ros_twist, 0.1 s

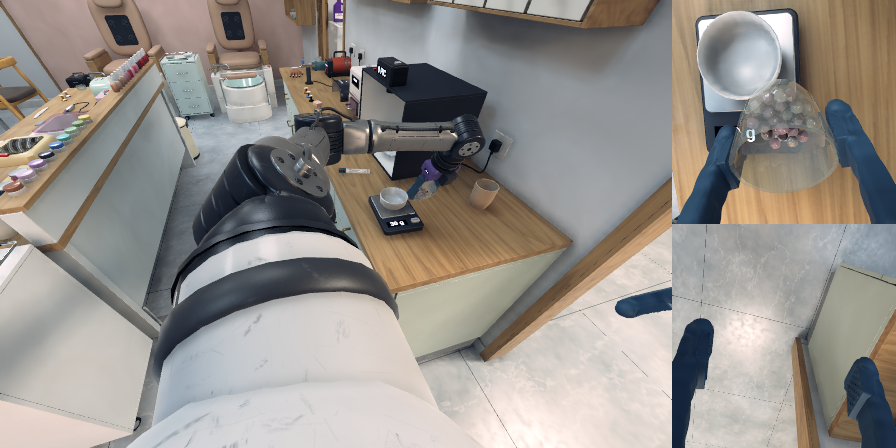R 372 58 356, 0 0 -100, 0 100 0, 100. L 471 590 130, -4 36 -93, 99 13 1, 62. Camera 62 79 583, 20 69 -70, 96 -27 0

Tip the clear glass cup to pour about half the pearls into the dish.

right_twist: {linear: {x: 0.000, y: 0.000, z: 0.000}, angular: {x: 0.00, y: 0.00, z: 0.00}}
right_gripper: {position: 0.100}
left_twist: {linear: {x: -0.072, y: 0.190, z: 0.009}, angular: {x: 1.07, y: 0.06, z: -0.29}}
left_gripper: {position: 0.050}
